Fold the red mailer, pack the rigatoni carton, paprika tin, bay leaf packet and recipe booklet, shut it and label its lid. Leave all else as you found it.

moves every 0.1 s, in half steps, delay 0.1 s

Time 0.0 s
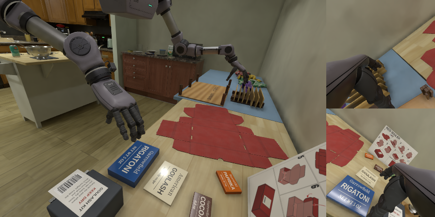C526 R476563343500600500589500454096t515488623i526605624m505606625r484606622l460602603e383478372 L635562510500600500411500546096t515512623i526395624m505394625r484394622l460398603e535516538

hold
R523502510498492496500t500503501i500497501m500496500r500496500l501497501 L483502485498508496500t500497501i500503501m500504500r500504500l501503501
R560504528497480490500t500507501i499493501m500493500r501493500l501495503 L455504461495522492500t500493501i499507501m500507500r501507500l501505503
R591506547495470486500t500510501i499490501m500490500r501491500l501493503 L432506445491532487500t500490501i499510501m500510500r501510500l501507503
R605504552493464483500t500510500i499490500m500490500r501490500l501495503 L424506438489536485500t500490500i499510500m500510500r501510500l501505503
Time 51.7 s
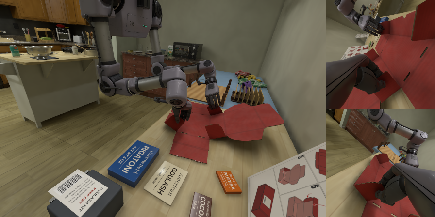C526 R525590406507599514534485593000t515538624i521549624m505552623r489553622l471549609e447554413 L580589448539589475543507590000t515458624i521445625m505446625r489447623l471449609e497552500

R525516490508490525500 L471510508483502465500t504472486i499517492r501508496
R527522490503490516500i499486494m500494498 L469514508483502463500
R525528490500490506500 L469516508486502467500
R523532492498490502500t503525488i499484492 L471516508491504481500
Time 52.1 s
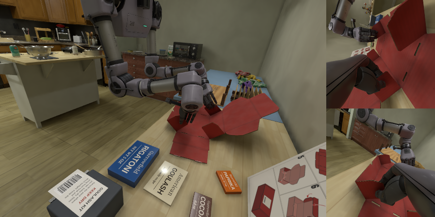C526 R530591404491598518530485594000t516539623i521551625m505552624r489553622l471549609e460552409 L576590449557575467544505589000t515458624i521445625m505446625r489447623l471449609e484554505

R519536491498490500500 L469518508499504492500
R513538493t502523490i499481491m500492496 L471522508502504498500
R506538494498498500500 L468528506504506500500
R500534496 L469534508506506500500
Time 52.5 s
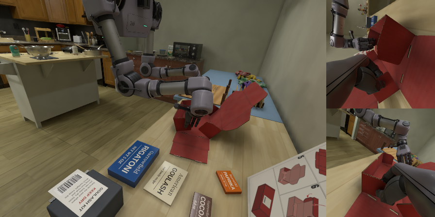C526 R535595402490598516524486596000t516541622i521552625m505553625r489552622l471549609e467550406 L572592451564568465546503589000t514458624i521445625m505447624r489448622l471449609e476554508

R496530500498500500500 L473542506i498519492m500506498r500505497
R492526499i498480490m500491495 L480552505
R490522501 L488558501t506472486i498519492m500507497r500503499
L496558500
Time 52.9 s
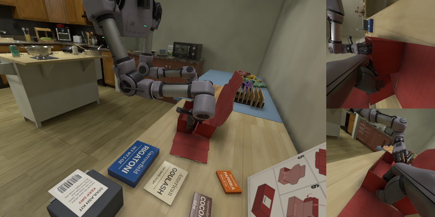C526 R537599401489598516524487596000t515541623i521552625m505552625r489551621l471549609e469549406 L567598452564568465548500588000t513456623i521443626m505446625r489449621l471449609e473554509

Rr500498499 L500550500
hold
L496542502506502504500
hold
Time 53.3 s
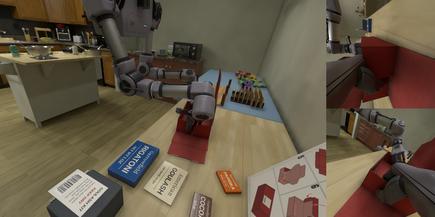C526 R537599401489598515524487596000t515541623i521552625m505552625r489551621l471549609e469549406 L568600452564568464548501588000t512455622i521442627m505445625r489449622l471449609e473554510

hold
R492510501t502514495i499487494m500495497r500499500 L496534498
R492508501t500502499i500498499m500499499r500499500 L496528498
R492506501t500499500i500501500m500501500r500501500
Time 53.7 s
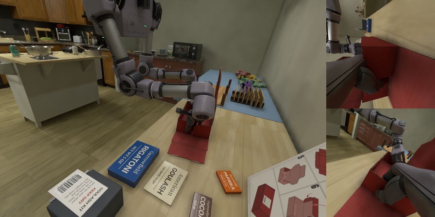C526 R537599401489598515524487596000t515540623i521553625m505552625r489551621l471549609e469549406 L568600452564568465548501588000t512455622i521442627m505445625r489449622l471449609e473554509

R492502501l500501500 L496528498
R494500502i500501500m500501500r500502500l500502500
R496490500500502500500t500500499m500501500
R498452494500508496500t500497500i500504500m500504500r500504500l499505500 L496524498
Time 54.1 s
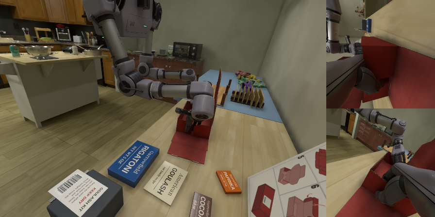C526 R536599401489598515524488596001t515538623i521555626m505554625r489553621l471550609e468549406 L568600452564568465548501588000t512455622i521442627m505445625r489449622l471449609e473554509

R501412484503514490500t500490501i501510500m500509500r499508500l498508500 L496518498
R498406466505516486500t500487501i501512500m500512500r499514500l498511500 L496514496
R490424445509514485500t500486501i501512500m500513500r499510500l497513500 L496510496
R476460418517508485500t500488501i501511500m500512501r499510500l497515500 L496510496
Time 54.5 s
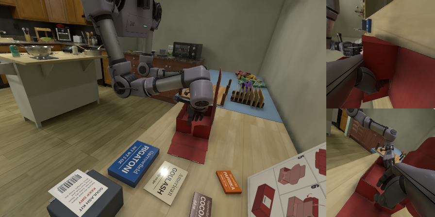C526 R537583397498598518532484593023t515527624i522566625m505565625r488564621l469561609e464550402 L568600452564569465548500588000t513456622i521442627m505445625r489449622l471449609e473554509

R466488395521502486500t500488501i501511500m500511501r499512500l497512500 L496510496500502502500
R463504381523500486500t500490500i501509500m500509500r499512500l497512500 L498510500494502504500
R464514383523502486500t500495500r499509500l498509500 L500510504488502505500
R469540401521502487500t500499500l499505500 L500508506485500507500t505474487r500505498l500502499
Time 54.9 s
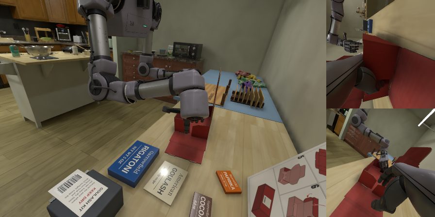C526 R531580376509595531531468590050t515513624i523579625m505579625r486578621l465578610e452546377 L567600451563569463548503587000t513456623i521442627m505445625r489448622l471449610e474554509

R472566418519502491500i500501500m500501500 L499508508483500507500
R482578451515500493500 L500508506481502507500
R491576479508500497500 L501508508483502507500
R498552500
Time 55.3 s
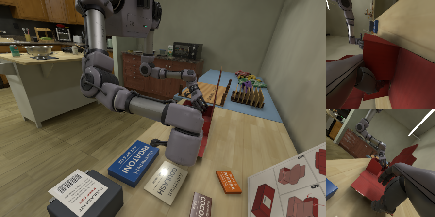C526 R527593362515589543529455584052t515513625i523580625m505580625r486581621l465581610e452540366 L568599452560567455548515586000t512456623i521442626m505445625r489448623l471448610e476555516

L500508502494500502500t506474487i498519492r501507497
R498502500
hold
hold
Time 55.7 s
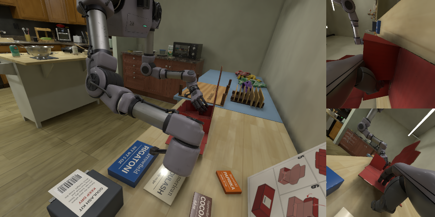C526 R527597363515589543529454584052t515513625i523580625m505580625r486581621l465581610e456540367 L568599452559566454547518586000t513456623i521443626m505445625r489448623l471448610e477555518

R508500527
R518494553r500499500 L498510500500502500500
R520480560498500500500 L498510500506502496500
R515462545496500502500t500502500i500498500m500498500r500498500l500499500 L498510496514500495500
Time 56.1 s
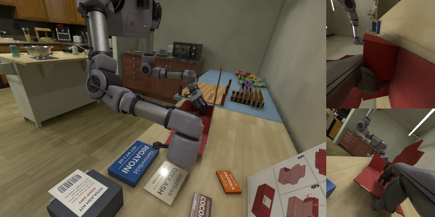C526 R529596370515589543529455584052t515513625i523580625m505580625r486580621l465581610e455542370 L568599452559566454548517586000t513456623i521443626m505445625r489448623l471448610e477555518

R510446533494500502500t500506500m500499500r500495500l501496500 L497514492519500493500
R511436535496500502500t501513499i500495500m500497500r500495500l501494500 L497518492521500493500
R513430543496500502500t501519497i499492499m500496499 L496520496516500495500
R516426549496500502500t500498500i500501500m500499500r500502500l500502500 L496524496512500497500
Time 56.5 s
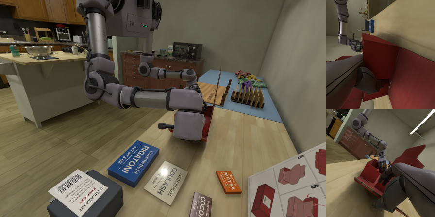C526 R532585377514591539530459586041t515521624i523576625m505578625r487576621l466576610e451545373 L567599452562568462548504588000t513456623i521442627m505445625r489449622l471450609e475554512

R520430562496500502500t500491501i500503500
R525440574498500502500t500488501
R528454582498500502500t500494500i500501500
R528468584t500498500
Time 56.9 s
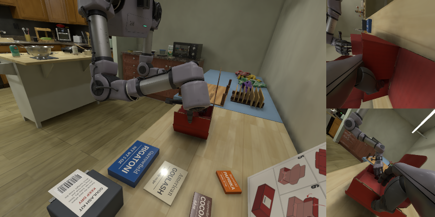C526 R536571390512592536530462587050t515512625i523577625m505577625r486578621l465578610e452547380 L567600451564569465548501588000t512456623i521442627m505445625r489449622l471450609e473554508

R530482588t500503500
R533500597t500512500
R531524595t501516500
R526552588t499517500
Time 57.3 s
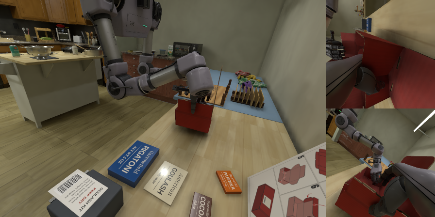C526 R542567405512593534531464588059t517503624i523577625m505577625r486578621l465579610e460551398 L569599452565568465547500588000t513460624i521442627m505449624r489454620l471451609e474554509

R521582576t498519500
R516596559t496521500 L480524495502506506500t507459482i499517492
R508566525t499515499 L498508498t506473486
R504524502
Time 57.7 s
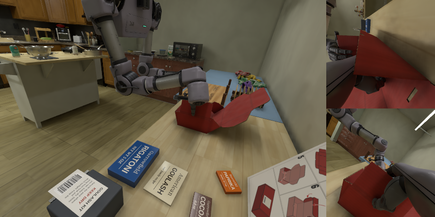C526 R545582418512592536531462587042t514521624i523577625m505577625r486578621l465579610e464551412 L567602452563570466548500588000t513455623i521450624m505448624r489454620l471451609e473554508

Rt500503500
Rt499500500
Rt499499500
Rt499497500
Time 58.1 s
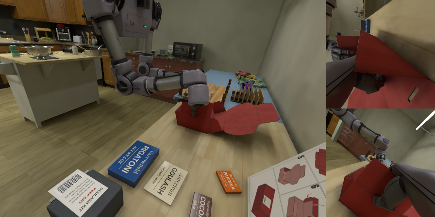C526 R546583418512593536530462588039t515523624i523577625m505577625r486578621l465579610e464551413 L567602451563570465549500587000t513455623i521449624m505448624r489454620l471451609e474554508

Rt500496500
Rt500496501 Lt504483492i499508497m500502499r500499501l500499500
Rt500496501 Lt503491496i500503499m500500501r500498501
Lt502500499i500498500m500498501r500497501l500498501
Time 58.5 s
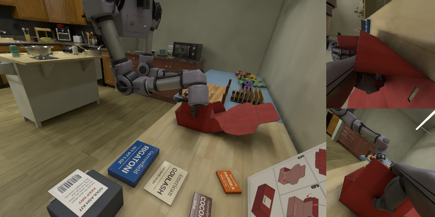C526 R546583418512593536530462588044t514518624i523577625m505577625r486578621l465579610e464551413 L567602451563570465549500587000t513455623i521449624m505448624r489454620l471450609e474554508

Rt500498500 Lt501502500i500498501m500498502r500498501
Rt501499500 Lm500498501
Lr500499500l500501500
Lt502488495i499507497m500503498r500501499l500502499
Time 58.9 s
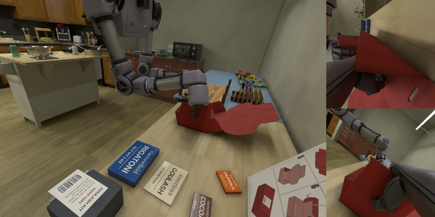C526 R546583418512593536530462588048t515515625i523577625m505577625r486578621l465579610e464551413 L567602451563570465549500587000t514457623i521446626m505445626r489451621l471449610e474554508

R498498500 Lt504477489i499513494m500506496r500503499
R493480487 Lt504474487i499514493m500507496r500502499
R486456473i500499500m500499500r500499500 Lt505477488r500502499
R483432465t500506499i500498500r500496500l501496500 Li499514493m500507497
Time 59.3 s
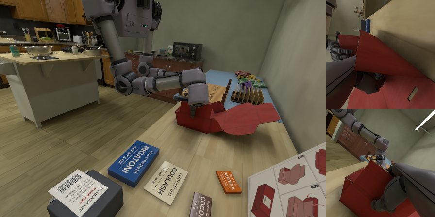C526 R545580416512593536530462588048t515514625i523577625m505577625r486578621l465579610e464551412 L567602451563570465549500587000t513452621i521447625m505446624r489454620l471451609e474554508

R480422468t500511499i500495500m500498500r501494500l501494500 Lt505479489l500499500
R481438481500498502500t501519497i499492499m500496499 Li499515493
R481464491500496506500t501519496i499491499m500495499
R483504507501494508500t501514496i500494498 Lt504486493i499511495m500506497r500499501l500499500
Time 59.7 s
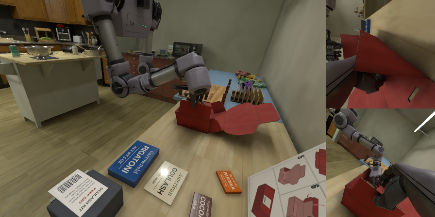C526 R540567410511593535530463588025t516531622i522569625m505573624r487572621l467573610e461551405 L567602451563570465549500587000t513451621i521447625m505445625r489454620l471450609e474554508

R487536515501494510500t499491502i500502501m500500501r500499500 Lt503494497i499506498m500503499r500498501
R488554521501492512500i500503501m500498501r500498500l500498500 Lt502502501i500502500m500501500r500498501l500498501
R488550521501492510500t500494502i500502501m500501500r500495500l501495500 Lt501505501i500500501m500500501r500498501
R493534514500494506500t500497501m500498500r500499500l500499500 Lt501500500i500503499m500501500
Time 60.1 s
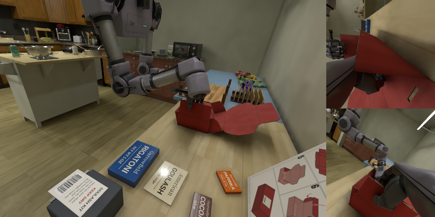C526 R538574414503593536528464589031t515525624i523570625m505571625r487570621l467572610e462551407 L567602451563570465549500587000t514454622i521446626m505445625r489452621l471448609e474554508

R495518508500498504500 Lt503487494i499509496m500504498r500501500l500501500
Rl500501500 Lt504476488i499515493m500507496r500503499l500502499
Lt505476488m500507496l500502499
Lt505478489
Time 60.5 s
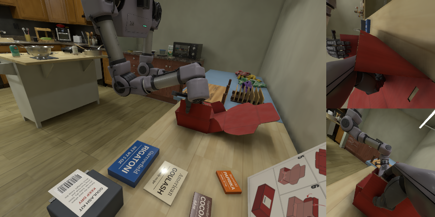C526 R537577415500593536528465590032t515523625i523570625m505570625r487570621l467571610e462551410 L567602451563570465549500587000t513452621i521447625m505446625r489454621l471449609e474554508

Li499515493m500508496
R500496498 Ll500499500
R493464485502500500500
R488426473504500498500 Lt505482491i499513494m500507497r500499500
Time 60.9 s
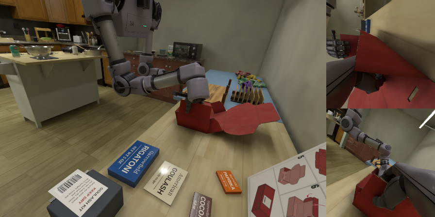C526 R537577415500593537528465589032t515523625i523570625m505570625r487570621l467571610e462551409 L567602451563570465549500587000t513451621i521447625m505446625r489454620l471449608e474554508

R488406475506500496500t500501500 Lt503490495i499509496m500504498l500499500
R495408490508500497500 Lt502499499i500504499m500502499r500498501l500498501
R503442510508500499500 Lt501506501i500500501m500499500r500498501
R512478523506500498500
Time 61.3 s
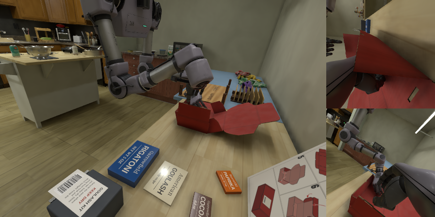C526 R535559411502592540527461588032t515523625i522569625m505570625r487570621l467571610e461551401 L567602451563570465549500587000t513453621i521446626m505445625r489453621l471447609e474554508

R510520525502500500500 Lt502494498i500505498m500502499r500501500l500501500
R505550512496500502500 Lt504481491i499511494m500506497r500502499l500502499
R502562504492500503500 Lt505475488i499515492m500508496r500503499l500502499
R502558504492500503500 Li499514493r500501499
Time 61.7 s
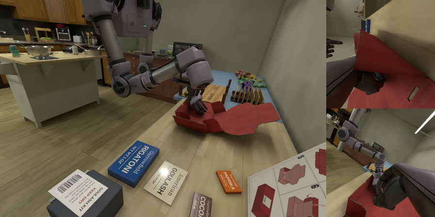C526 R537564415501592540527461588031t515524625i522569625m505570625r487570621l467571610e463551405 L567602451563570465548500587000t513452620i521447625m505446625r489454621l471449609e474554508

R500540504494500504500
R500520500 Ll500499500
R500508498498500500500 Lt506480490i499515493m500508496
hold
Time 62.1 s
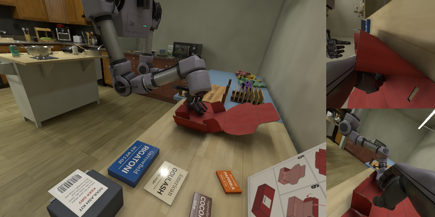C526 R537571415500593537528465589031t515524625i522569625m505570625r487570621l467571610e463551409 L567602451563570465548500587000t513450620i521447625m505445625r489454620l471449608e474554508

Lt504487493i499511495m500506497l500499500
Lt503495498i499506498m500504499r500499501l500499501
R500504500 Lt502503501i500502500m500501500r500498501l500498501
R502540504 Lt501506501i500500501r500498501
R503580508 Lt502501500i500503499m500502499l500501500
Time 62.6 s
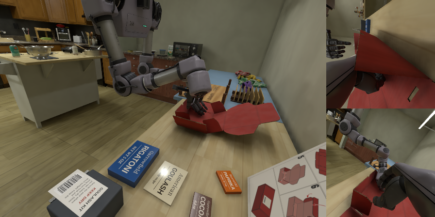C526 R537572415500593536528465590031t515524625i522569625m505570625r487570621l467571610e463551409 L567602451563570465549500587000t513453622i521446626m505445626r489453621l471447609e474554508

R501594508500498500500 Lt503488495i499509496m500505498r500501500
R502580504t500502500m500499500r500499500l500498500 Lt504477489i499515493m500507496r500502499l500502499
R502568502t500506500i500496500m500495500r500496500l501495500 Lt505477488i499515493m500507496r500503499l500502499
R502560504r500495500 Lt505479489r500501499
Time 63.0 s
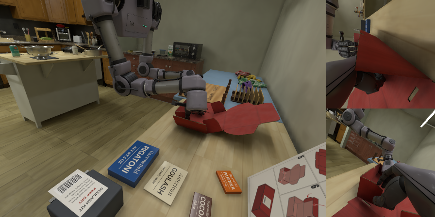C526 R537590416499593537527465590030t515525625i522569625m505569625r487569621l467569610e463551410 L567602451563570465548500587000t513451620i521447625m505446625r489454620l471448609e474554508

R502536506t500506500i500496500m500495500r500495500l501495500 Li499515493m500508496l500499500
R504514506t500505500i500496500m500495500r500495500l501494500 Lt506480490
R504502504t500505500i500496500m500495500r500495500l501494500
Rt500505500i500496500m500495500r500495500l501494500
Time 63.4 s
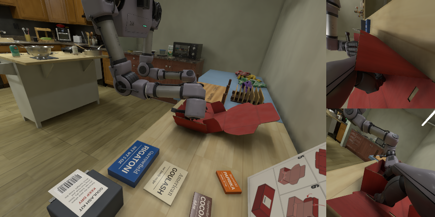C526 R538596417500593537527465590015t515533625i522563625m505562625r488562622l469561610e463551411 L567602451563570465548500587000t513450621i521447625m505445625r489454620l471448609e474554508

Rt500505500i500496500m500495500r500495500l501494500 Lt504487493i499511495m500506497r500499501l500499500
Rt500506500i500496500m500495500r500495500l501494500 Lt503495497i499506497m500504498r500498501
R498500502t500506500i500496500m500495500r500495500l501495500 Lt502503501i500502500m500501500r500498501l500498501
Rt500506499i500496500m500495500r500495500 Lt501506501i500500501m500500501
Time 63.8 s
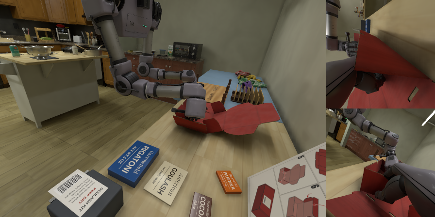C526 R538596417500593536527465590005t515538625i521559625m505556625r488556622l470555610e463551411 L567602451563570465549500587000t513451621i521446625m505445625r489453621l471447609e474554508

Rt500502499i500495500m500497500r500495500 Lt501505501m500501500r500499501
Rt501506498i500498499m500498499l500498499 Lt502494497i500506497m500503498l500501500
Rt502518493i500494497m500496497 Lt504481491i499512494m500506496r500502499l500502499
Rt504529487i499489495m500494496r500497498l500499500 Lt505476488i499514493m500507496l501503499
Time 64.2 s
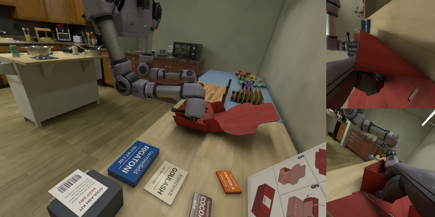C526 R538596418500593536527465590000t515540625i521556625m505554625r489552622l471551609e463551411 L567602451563570465549500587000t513453621i521448625m505446625r489452621l471447609e474554508

Rt505532484i499486494m500492496r500495498 L502502500t505478489l500502500
Rt504530485 L502480500r500501499l500500501
Rm500491496 L502452500t505480490i499514493l500499500
L502436500t505486494i499511495m500506497r500499500
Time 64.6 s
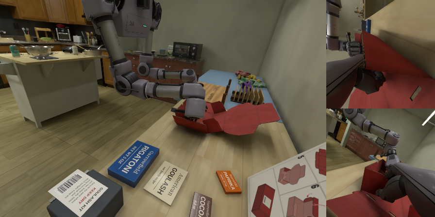C526 R538596417500593536527465590000t515542624i521556625m505554625r489552622l471551609e463551411 L567598451563570465549500587000t513450620i521447625m505445625r489454620l471448609e473554508

Rr500494497 L502436502t503499500i500504498m500502499r499494502l499497500
L504442504t502513503i500495500m500497500r499488502l499494500
L504448506t501512503i500497501m500498501r499491501l499496500
L504450506t501514503i501494501m500496501r499492500l499494500
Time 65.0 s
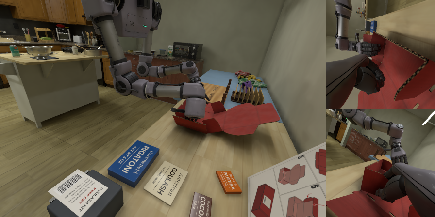C526 R538596417500593536527465590000t515542624i521555625m505554625r489551621l471551609e463551411 L567586452563570465549500587000t514457622i521444625m505444625r489446621l470444609e473554507

L506452506500500502500t500506501i500497500m500498500r500497500l499497500
L515456511503500508500t500506501i500495500m500495500r500495500l499495500
L527466520507500517500t500501500i500499500m500499500r500499500l500499500
L542478527508500527500t500503501i500497500m500497500r500496500l499497500
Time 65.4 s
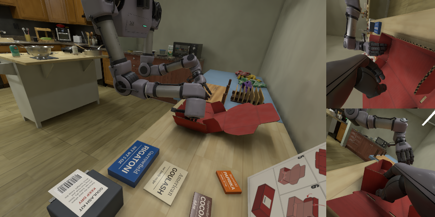C526 R538596417500593536527465590000t515542624i521556625m505554625r489551621l471551609e463551411 L569577454560572466549500587013t515467624i522439626m505439626r488440621l469438609e476554507

L550484532509500535500t500501500i500500499m500500499r500499500l500499500
L554488534513500537500t501504500i500496500m500496500r500496500l499496500
L556490534513500537500t501500500i500499500m500499500r500500501l500499500
L550508524510500531500t500503500i500497500m500497500r500497500l499497500
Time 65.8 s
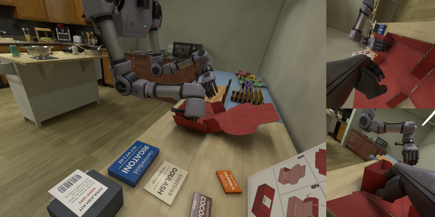C526 R538596418500593536527465590000t515542624i521555625m505554625r489551621l471551609e463551411 L578575460541587473548505588018t515470624i522437625m505437625r488437621l468436609e495553514

L545526513507500521500t500506500i501495500m500494500r499494500l499495500
L530528504505500512500t500507500i501494500m500493500r499493500l499494500
L516516501
hold
